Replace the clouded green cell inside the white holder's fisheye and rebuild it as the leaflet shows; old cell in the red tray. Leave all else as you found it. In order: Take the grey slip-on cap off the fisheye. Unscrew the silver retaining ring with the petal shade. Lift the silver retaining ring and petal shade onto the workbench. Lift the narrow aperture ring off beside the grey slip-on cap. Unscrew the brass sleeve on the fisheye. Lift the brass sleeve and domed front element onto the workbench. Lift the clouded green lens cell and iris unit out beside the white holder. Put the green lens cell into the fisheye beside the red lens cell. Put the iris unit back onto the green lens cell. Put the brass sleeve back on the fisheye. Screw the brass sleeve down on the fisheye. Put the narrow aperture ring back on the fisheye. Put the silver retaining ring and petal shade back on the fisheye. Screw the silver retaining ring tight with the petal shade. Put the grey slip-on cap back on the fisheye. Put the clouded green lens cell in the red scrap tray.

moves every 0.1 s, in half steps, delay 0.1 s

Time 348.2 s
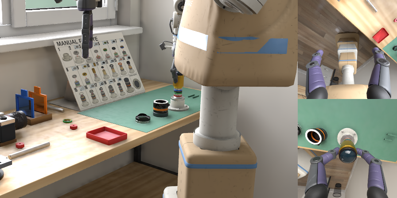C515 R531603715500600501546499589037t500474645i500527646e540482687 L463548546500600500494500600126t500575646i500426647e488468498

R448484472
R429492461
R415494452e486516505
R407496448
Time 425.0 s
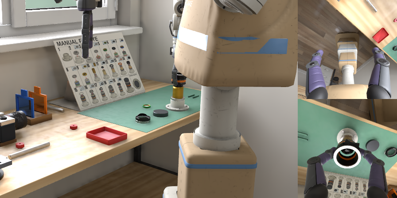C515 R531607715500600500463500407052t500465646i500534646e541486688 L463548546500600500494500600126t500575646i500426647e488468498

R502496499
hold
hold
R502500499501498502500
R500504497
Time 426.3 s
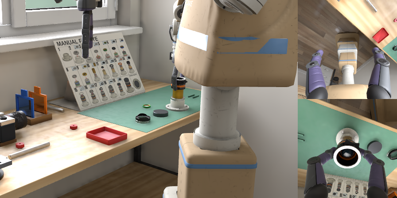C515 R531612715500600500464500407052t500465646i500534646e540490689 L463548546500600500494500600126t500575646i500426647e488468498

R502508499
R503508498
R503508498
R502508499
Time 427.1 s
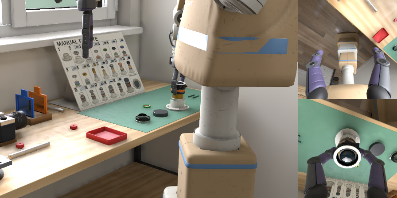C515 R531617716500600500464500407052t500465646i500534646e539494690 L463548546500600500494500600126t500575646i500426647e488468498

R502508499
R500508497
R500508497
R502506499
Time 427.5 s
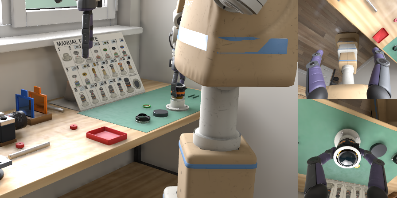C515 R531619716500600500464500407052t500465646i500534646e538496690 L463548546500600500494500600126t500575646i500426647e488468498

R502506499
R503506498
hold
hold
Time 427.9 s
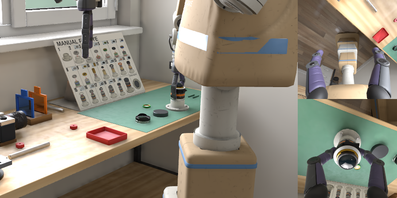C515 R531621716500600500464500407052t500465646i500534646e538498691 L463548546500600500494500600126t500575646i500426647e488468498

hold
R502498499t500508499i500488498
R502496499t500503500i500496500
R500488497t500499500i500501500
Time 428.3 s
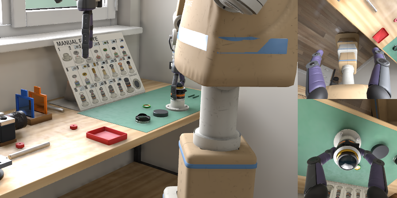C515 R531621716500600500464500407052t500465646i500534646e538499691 L463548546500600500494500600126t500575646i500426647e488468498

R500476497t500497500i500503500
R502454499t500495500i500505500
R503436498500498500500t500494500i500506500
R503424498500490500500t500497500i500504500
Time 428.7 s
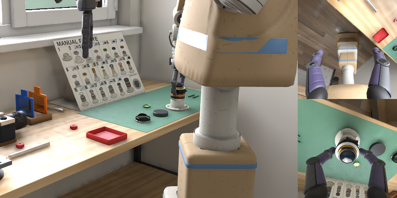C515 R531615716500600501464500407061t500461646i500538647e539495690 L463548546500600500494500600126t500575646i500426647e488468498

R502424496499480498500e517444487
R494438489497476500500
R487458480498478501500
R480476465500476500500
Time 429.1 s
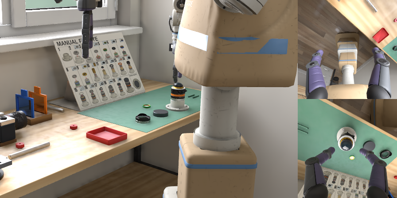C515 R530602714500600500477500403066t500459646i500541647e542482687 L463548546500600500494500600126t500575646i500426647e488468498

R468486449500474500500
R452494431500468500500
R444496417500462500500
R439498408498458501500
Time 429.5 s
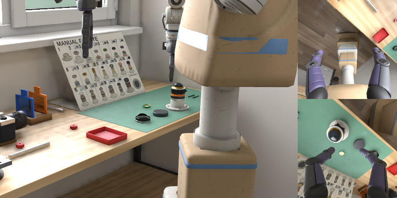C515 R522600703500600501497501400066t500459646i500541647e541478686 L463548546500600500494500600126t500575646i500426647e488468498

R439498408497458500500
R435498406499458498500
R437498409500458500500
R442502416500460500500
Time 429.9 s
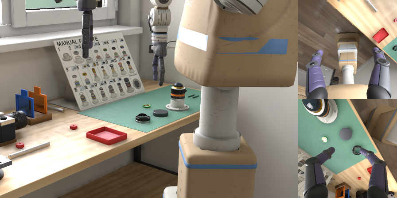C515 R508600684500600500528500404066t500459646i500541647e536479687 L463548546500600500494500600126t500575646i500426647e488468498

R453512430500464500500
R464526444500464500500
R474542457498464501500
R486562475498466501500
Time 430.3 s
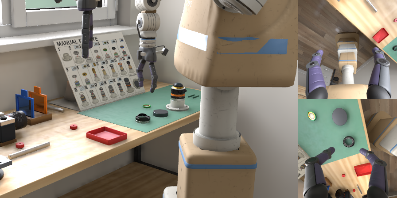C515 R499604671500600500553500415066t500459646i500541647e532491689 L463548546500600500494500600126t500575646i500426647e488468498

R493576485500466500500
R499574493501468502500
R502564496501474502500
R503546498501482502500
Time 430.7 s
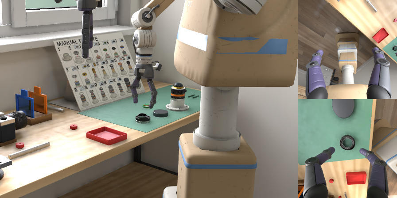C515 R497619668500600499571499430066t500459646i500541647e530508690 L463548546500600500494500600126t500575646i500426647e488468498

R502526499501488502500
R502508499
hold
hold
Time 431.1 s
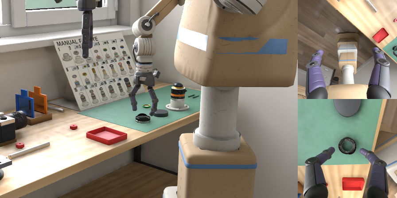C515 R497625668500600499576500435066t500459646i500541647e530515689 L463548546500600500494500600126t500575646i500426647e488468498

hold
hold
R503498500
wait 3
R502502499
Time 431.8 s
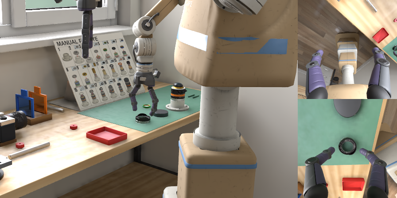C515 R497625669500600500576500435066t500459646i500541647e530515690 L463548546500600500494500600126t500575646i500426647e488468498

R502510499
R503522498502500499500
R502528496
R500524497
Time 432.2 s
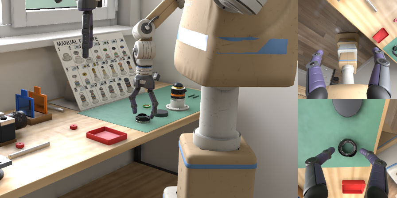C515 R497628669500600500576500435066t500459646i500541647e530517689 L463548546500600500494500600126t500575646i500426647e488468498

R500516497
R503506498
hold
hold
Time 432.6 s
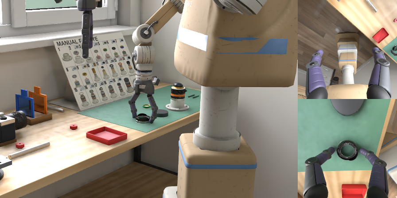C515 R497632668500600500576500435066t500459646i500541647e530522688 L463548546500600500494500600126t500575646i500426647e488468498

Rt500506500i500494500
Rt500503500i500496500
Rt500510499i500485498
Rt500505500i500495500
Rt500505500i500495500
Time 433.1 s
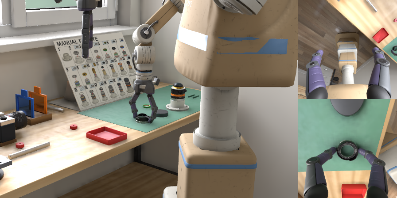C515 R497632668500600500576500435054t500464646i500535646e530522688 L463548546500600500494500600126t500575646i500426647e488468498

Rt500507499i500489498
Rt500515496i500476493
Rt500523493i500466488
Ri500468489
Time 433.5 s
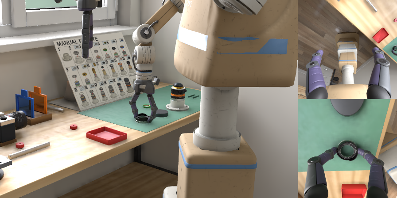C515 R497632668500600500576500435049t500466646i500532646e530522688 L463548546500600500494500600126t500575646i500426647e488468498

Rt500523494i500466489
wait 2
R502488499500498500500
R502476499500496500500
R502458499500492500500
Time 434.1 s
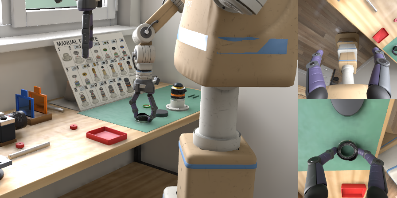C515 R497631668500600500576500436049t500467646i500532646e530521688 L463548546500600500494500600126t500575646i500426647e488468498

R502442496498486501500
R502420496498482501500t500522494i500468489
R503406500500478500500
R508408507500476500500
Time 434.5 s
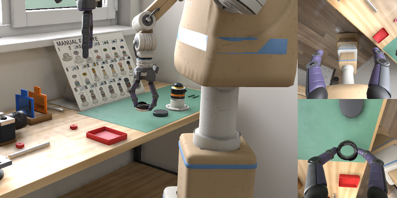C515 R497618668499600500583500444049t500467646i500532646e530511690 L463548546500600500494500600126t500575646i500426647e488468498

R513422513499478498500
R521440524499478498500
R529454538500478500500
R542472554500478500500
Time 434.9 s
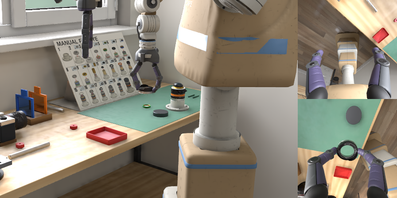C515 R500603672500600500591500458049t500467646i500532646e531493689 L463548546500600500494500600126t500575646i500426647e488468498

R553484568500478500500
R561492579500476500500
R565494584500474500500
R566496588500474500500
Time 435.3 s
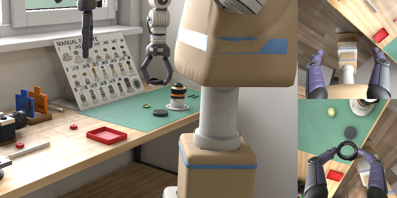C515 R511601687500600500597500474049t500467646i500532646e534480687 L463548546500600500494500600126t500575646i500426647e488468498

R566496588500474500500
R564496582500474500500
R563496578500476500500
R552498564501480502500
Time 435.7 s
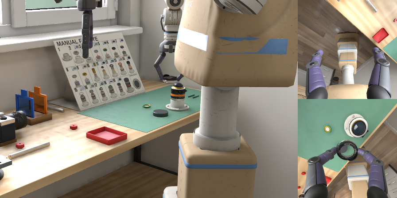C515 R524601705500600499600500492049t500467646i500532646e536477686 L463548546500600500494500600126t500575646i500426647e488468498

R540500552503484500500
R527510535503488500500
R519520521502488499500
R511522507500492500500
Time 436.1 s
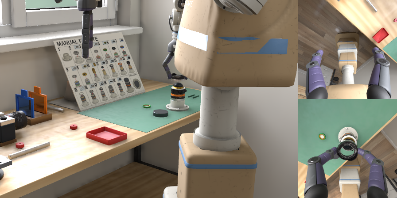C515 R531602715500600500600500504049t500467646i500532646e537480687 L463548546500600500494500600126t500575646i500426647e488468498

R506518501500494500500
hold
hold
hold
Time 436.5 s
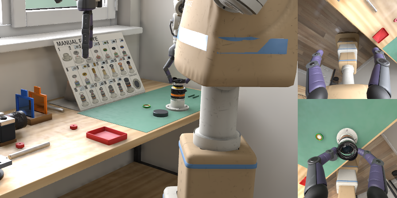C515 R532606716500600499600500508049t500467646i500532646e536485688 L463548546500600500494500600126t500575646i500426647e488468498

hold
R502498499
R500502497
R500504497
R502506496
R503506498
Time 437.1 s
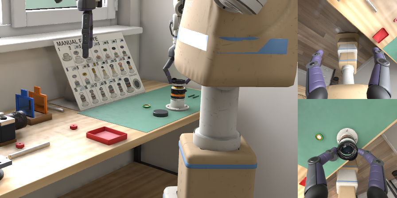C515 R532607716500600499600500508049t500467646i500532646e536485688 L463548546500600500494500600126t500575646i500426647e488468498

R503506498
R502506499
R500506497
R502506499
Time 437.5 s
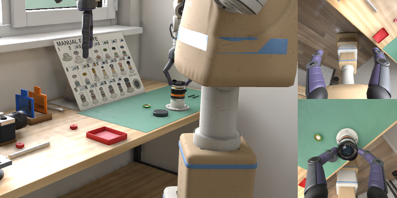C515 R532609716500600500600500508049t500467646i500532646e536487689 L463548546500600500494500600126t500575646i500426647e488468498

R503496498
hold
hold
hold
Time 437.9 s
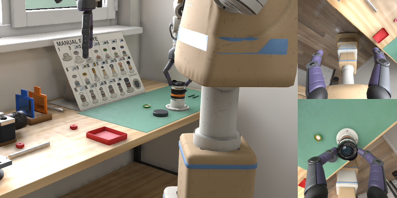C515 R532609716500600500600500508049t500467646i500532646e536487689 L463548546500600500494500600126t500575646i500426647e488468498

hold
hold
R502498499501510502500t500520495i500471491
R502498499501546502500t500517496i500475493
R502500499503584500500t500515497i500478495
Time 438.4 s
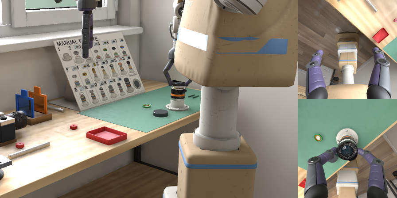C515 R532609716500600500600500505049t500467646i500532646e536487689 L463548546500600500494500600126t500575646i500426647e488468498

R502500499503606500500t500513497i500480495
R503498498500608500500t500512498i500482496
R503498498500610500500t500511498
R503498498500606500500i500484497
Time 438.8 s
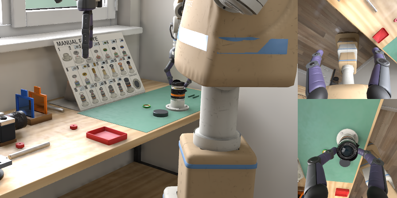C515 R532609716500600501581500442049t500466646i500532646e539487689 L463548546500600500494500600126t500575646i500426647e488468498

R503498498501606502500t500511498
R503498498501606502500i500485497
R503498498502610499500t500510498
R503498498502610499500
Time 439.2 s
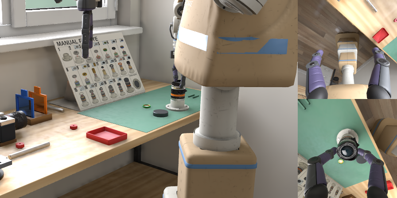C515 R532609715500600501519501402050t500466646i500532646e541488689 L463548546500600500494500600126t500575646i500426647e488468498

R503498498502608499500
R503498498500608500500i500485497
R502498496500608500500
R502498496502610499500
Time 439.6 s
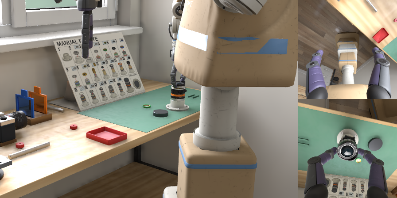C515 R532609715502600501445501417050t500466646i500533646e544489689 L463548546500600500494500600126t500575646i500426647e488468498

R502498496502608499500
R502498496500606500500
R502498496500610500500
R502498496499608498500
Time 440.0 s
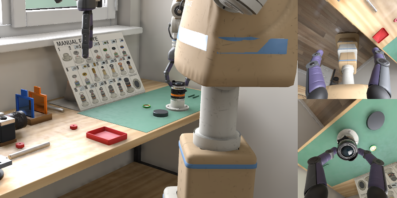C515 R531609715502600500402502479050t500466646i500533646e546490689 L463548546500600500494500600126t500575646i500426647e488468498

R502496496499608498500
R500498497500608497500
R500498497502608499500
R500498497500596500500t500506499i500490498
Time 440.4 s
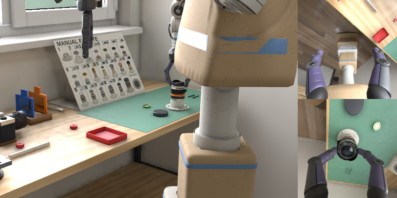C515 R531609715502600498416503554050t500466646i500533646e549492689 L463548546500600500494500600126t500575646i500426647e488468498

R502498496498558501500t500502500i500497500
Rt500499500i500501500
R502496499t500496500i500503500
R502496499500488500500t500496500i500503500
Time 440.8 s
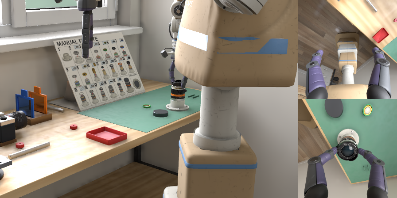C515 R531609715501600497448503585052t500466646i500535646e551493689 L463548546500600500494500600126t500575646i500426647e488468498

R502498499500448500500
R502498499501408502500
R502498499501390502500t500499500
R502498499501384502500
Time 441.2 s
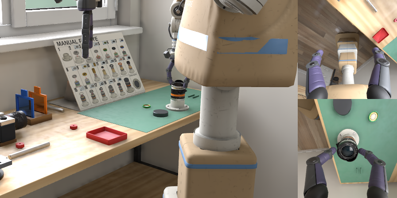C515 R531609715501600498423503564059t500462646i500537646e549492689 L463548546500600500494500600126t500575646i500426647e488468498

R500498497501384502500
R503496498501384502500
R503496498501382502500
R502498499500386500500
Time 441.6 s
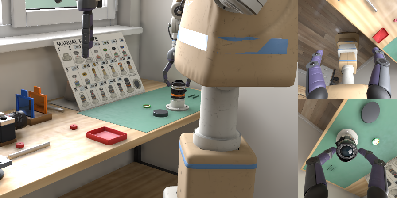C515 R531609715502600499401501485059t500462646i500537646e546490689 L463548546500600500494500600126t500575646i500426647e488468498

R502498499500386500500
R502498499501384502500
R503496498500388503500
R503498498500384503500
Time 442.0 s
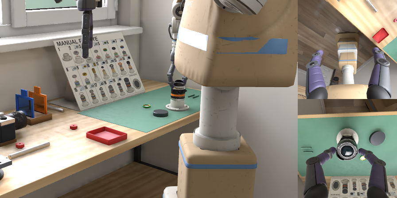C515 R531610716501600501443501418059t500462646i500537646e542489689 L463548546500600500494500600126t500575646i500426647e488468498

R503498498501384502500
R502498499501384502500
R502496499501384502500
R503498498501382502500
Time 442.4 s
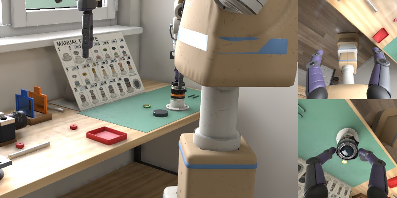C515 R531610715499600500521501402059t500462646i500537646e539488689 L463548546500600500494500600126t500575646i500426647e488468498

R503498498501384502500
R503498498500386503500
R502498499500386503500
R502498499501384502500
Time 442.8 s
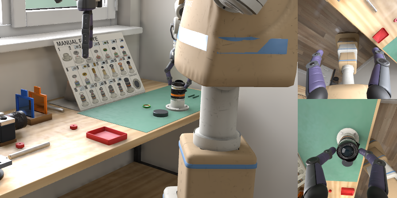C515 R531610715498600499587501450059t500462646i500537646e536488689 L463548546500600500494500600126t500575646i500426647e488468498

R502496499501382502500
R503496498501386502500
R504498499501386502500
R502498499501396502500t500505500i500495500
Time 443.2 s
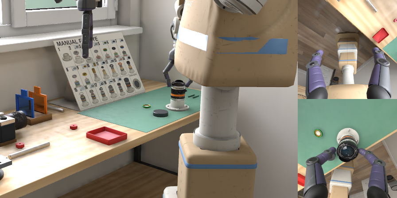C515 R531610715498600498595502531059t500462646i500537646e533489689 L463548546500600500494500600126t500575646i500426647e488468498

R502498499500436500500
Rt500505500i500495500
R503496498500500500500t500501500i500499500
R503496498500514500500t500504499i500493499
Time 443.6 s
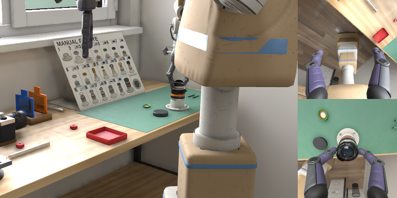C515 R531610716499600497570502572053t500465646i500535647e531489689 L463548546500600500494500600126t500575646i500426647e488468498

R503498498500552500500t500508499i500488498
R503498498500592500500t500509498i500486497
R502496499500610500500t500509498
R502496499500614500500t500510498i500486497
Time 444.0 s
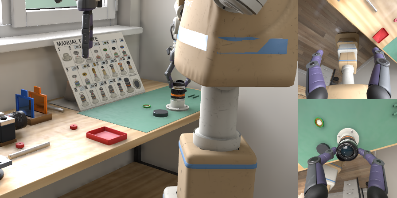C515 R532610716498600498590502543051t500466646i500533646e532489689 L463548546500600500494500600126t500575646i500426647e488468498

R502496499500616497500
R503496498500614497500
R503496498500614500500
R503496498500616500500
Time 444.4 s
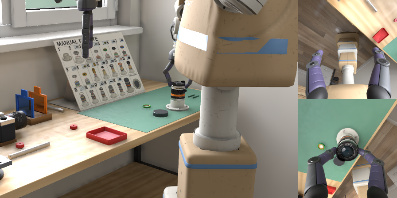C515 R532610716498600499593501464050t500466646i500533646e535488689 L463548546500600500494500600126t500575646i500426647e488468498

R502496499500618500500
R502496499500618497500
R502496499500616497500
R503496498500616500500
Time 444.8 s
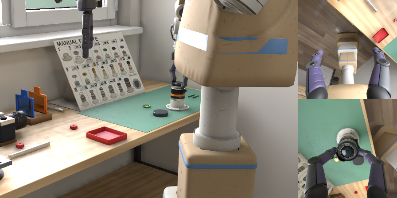C515 R532610716499600501537501407050t500466646i500533646e538488689 L463548546500600500494500600126t500575646i500426647e488468498

R503496498500616500500
R503496498500614500500
R503498498499616498500
R503496498499618498500
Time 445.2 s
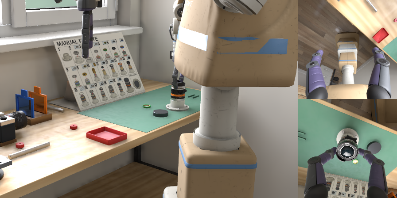C515 R532610716500600501457501410050t500466646i500533646e540489689 L463548546500600500494500600126t500575646i500426647e488468498

R503496498499616498500
R502496499502616499500
R502496499502616499500
R503496498500616500500
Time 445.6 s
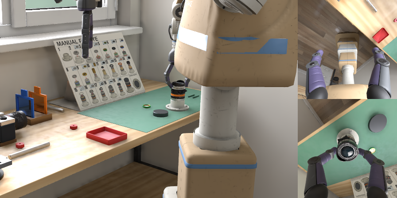C515 R531610716502600500404502471050t500467646i500533646e543490689 L463548546500600500494500600126t500575646i500426647e488468498

R503498498500614500500
R503496498499614498500
R503496498499614498500
R502496499500606500500t500506499i500490499
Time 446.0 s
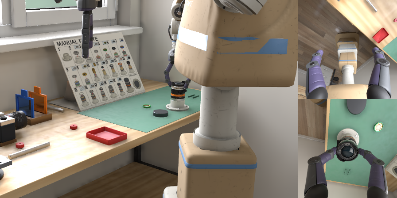C515 R532610715502600499414503551050t500467646i500533646e545491690 L463548546500600500494500600126t500575646i500426647e488468498

R502496499502566499500t500502500i500497500
Rt500499500i500501500
R502498499500502500500t500497500i500503500
Rt500496500i500503500
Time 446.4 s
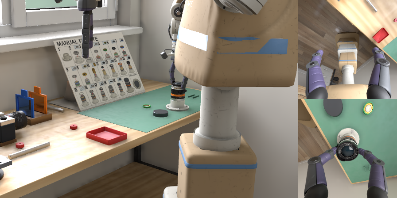C515 R532610716502600498449503586052t500466646i500535647e547492690 L463548546500600500494500600126t500575646i500426647e488468498

hold
R502496496
hold
hold
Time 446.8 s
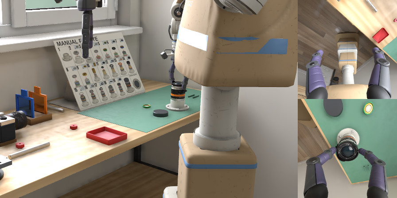C515 R532610715502600498448503586059t500462646i500537647e547492690 L463548546500600500494500600126t500575646i500426647e488468498

R502496499501488502500
R502496499502450503500
R503496498504410505500
R500498497504388505500
